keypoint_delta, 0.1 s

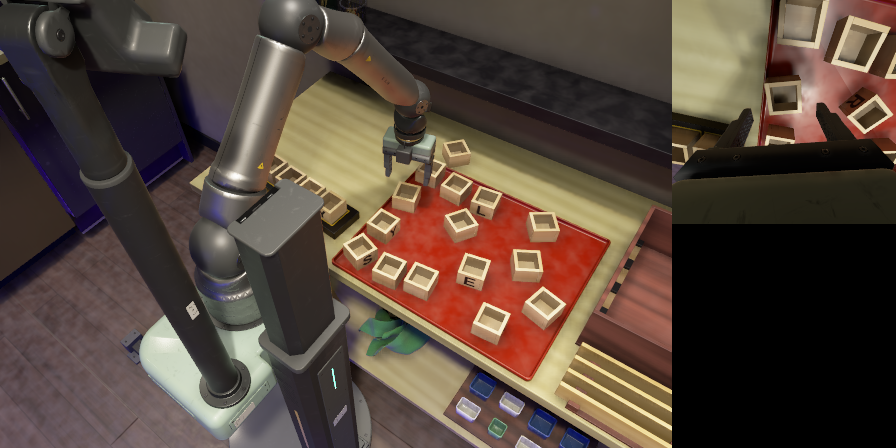R 106 912 911, 0 100 0, 92 0 -39, 84. Base. Camera 1795, -5 76 64, 100 7 0

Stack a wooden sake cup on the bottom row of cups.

R500518500 B500500500
